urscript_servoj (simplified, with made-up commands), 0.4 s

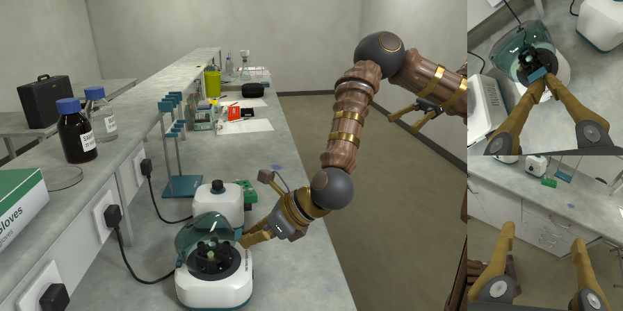R joints 133 47 43 146 11 24 96, 375 -50 189, 46 74 -49, 85 -52 2, 100. L joints 124 19 -63 108 -56 59 -124, 385 666 121, 67 34 -66, 41 -91 -5, 2. Torso joints 430. Camera 2 1026 533, 69 -61 -40, -68 -74 -5
right: servoj([2.3151, 0.8206, 0.7479, 2.5422, 0.1988, 0.4202, 1.6810])
right: rq_move(0)
left: servoj([2.1684, 0.3331, -1.1071, 1.8841, -0.9774, 1.0254, -2.1708])
left: rq_move(249)
set_torso([0.430])

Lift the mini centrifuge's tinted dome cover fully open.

right: servoj([2.3118, 0.8207, 0.7488, 2.5424, 0.1968, 0.4223, 1.6807])
left: servoj([2.2471, 0.3045, -1.1503, 1.6890, -1.1130, 0.8472, -1.8363])
left: rq_move(239)
